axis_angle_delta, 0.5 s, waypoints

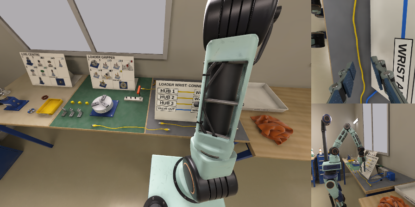R 370 -136 938, 6 1 -100, 97 23 6, 36. Base. Camera -5 141 1559, 62 5 -79, 8 -100 0

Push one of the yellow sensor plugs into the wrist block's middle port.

position: -0.6 5.0 -1.8; rotation: -0.05 0.31 -0.95 10.7
base: 0.0 0.0 0.0
